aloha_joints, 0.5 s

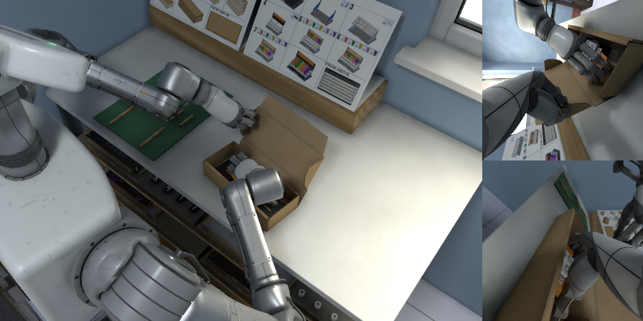R joints 24 22 -53 108 27 -57 -26, 555 25 787, 41 0 -91, 10 99 5, 104, tips 6 -32 122, 26 132 122, 7 132 123, -12 133 118. L joints 39 58 -66 118 25 -28 -19, 633 146 909, 73 -3 -68, 3 100 -1, 0, tips 17 -42 134, 24 -57 135, 6 -57 135, -11 -54 130. Torso joints 759. Base. Camera -24 -508 1854, 45 45 -77, 72 -69 1
[0.687, 1.018, -1.145, 2.054, 0.430, -0.489, -0.333, 0.00, 0.017, -0.042, 0.134, 0.024, -0.057, 0.135, 0.006, -0.057, 0.135, -0.011, -0.054, 0.130, 0.427, 0.376, -0.916, 1.877, 0.469, -0.991, -0.461, 1.00, 0.006, -0.032, 0.122, 0.026, 0.132, 0.122, 0.007, 0.132, 0.123, -0.012, 0.133, 0.118, 0.759, 0.000, 0.000, 0.000]

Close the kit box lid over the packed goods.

[0.973, 1.015, -1.360, 1.904, 0.874, -0.422, -0.436, 0.00, 0.017, -0.058, 0.128, 0.023, -0.048, 0.132, 0.007, -0.053, 0.133, -0.011, -0.055, 0.131, 0.438, 0.369, -0.902, 1.941, 0.448, -1.069, -0.404, 1.00, 0.006, -0.029, 0.124, 0.025, 0.128, 0.124, 0.007, 0.132, 0.123, -0.012, 0.133, 0.118, 0.759, 0.000, 0.000, 0.000]
